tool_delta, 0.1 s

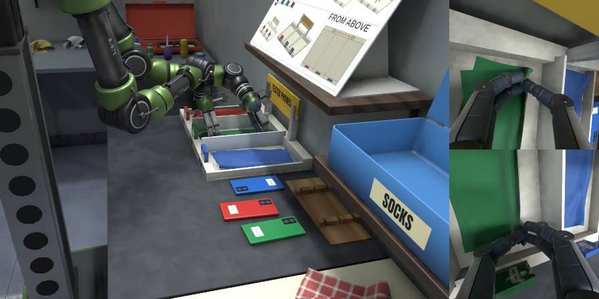R -19 588 1197, 29 91 -31, 23 -38 -90, 0, tips 0 -5 141, 12 8 145, -12 7 145. L 165 590 1247, 48 85 -22, 24 -37 -90, 0, tips 0 5 142, 12 -8 144, -12 -7 144. Base. Camera 625, 2 47 88, 100 -3 0

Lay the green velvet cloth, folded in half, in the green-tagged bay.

R498505503497500499500t500512494i500487494m500489495 L499506503497500499501t500487493i500511495m500511495 B500500500
